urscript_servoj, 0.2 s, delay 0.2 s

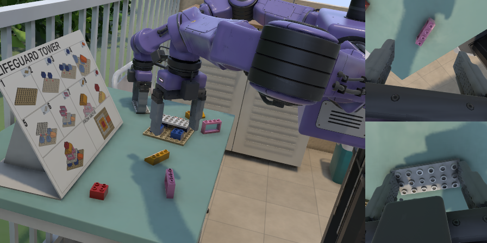R joints 101 19 46 63 -39 -71 20, 617 -183 19, 0 0 -100, 52 -86 0, 89. L joints 122 67 61 130 -50 -99 -136, 389 230 162, 0 0 -100, -71 -70 1, 86. Torso joints 690. Base. Camera 221 988 515, 18 -90 -40, -96 -26 14
servoj([1.7603, 0.3254, 0.7943, 1.1008, -0.6808, -1.2404, 0.3529]) # right
rq_move(15) # right
servoj([2.1262, 1.1613, 1.0610, 2.2654, -0.8654, -1.7331, -2.3671]) # left
rq_move(22) # left
set_torso([0.690])
set_base([0.000, 0.000, 0.0000])

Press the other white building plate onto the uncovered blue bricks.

servoj([1.8526, 0.3641, 0.8317, 1.2531, -0.7114, -1.2833, 0.3825]) # right
rq_move(42) # right
servoj([2.1255, 1.1641, 1.0603, 2.2669, -0.8676, -1.7324, -2.3681]) # left
set_base([0.000, 0.000, 0.0002])
